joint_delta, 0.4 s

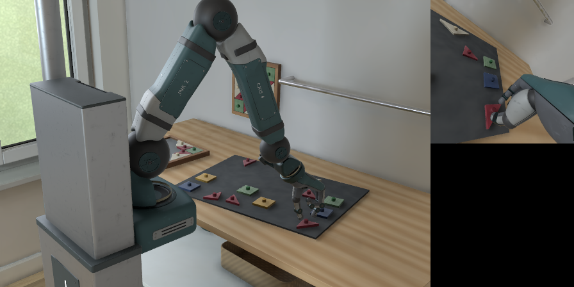R joints 22 24 136 -17 0, 473 -150 42, -1 0 -100, 93 -37 -1, 13, tips 15 27 124, 15 66 125, 6 43 74. Torso joints 572. Base. Camera -555 -965 710, 61 71 -34, 76 -65 0

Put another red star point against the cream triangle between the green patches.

R500526498475499489t500508500i501493500m500500500 B500500500
